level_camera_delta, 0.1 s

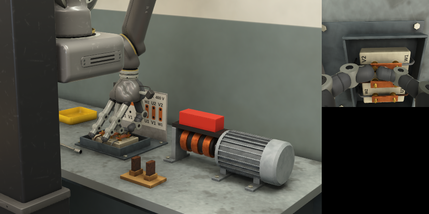R -101 518 1638, -2 100 -2, -69 -3 -73, 2, tips 0 -14 159, 30 122 159, 0 11 162, -30 121 160. Base. Camera 573, 0 26 97, 100 -1 0

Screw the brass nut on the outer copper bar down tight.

R499501500500551500498t500503496i500497502m500492495r500499501 B500500500
